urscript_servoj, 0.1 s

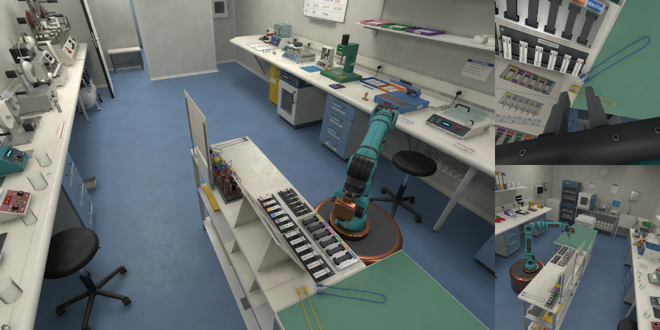R joints -38 -5 95 -1 71 2, 548 378 231, 26 18 -95, -60 80 -1, 24. Camera 1104 882 981, -28 -76 -59, -94 35 -1
servoj([-0.6685, -0.0846, 1.6578, -0.0238, 1.2403, 0.0311])
rq_move(200)

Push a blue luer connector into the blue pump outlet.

servoj([-0.7014, 0.0282, 1.5377, -0.0033, 1.2607, 0.0108])
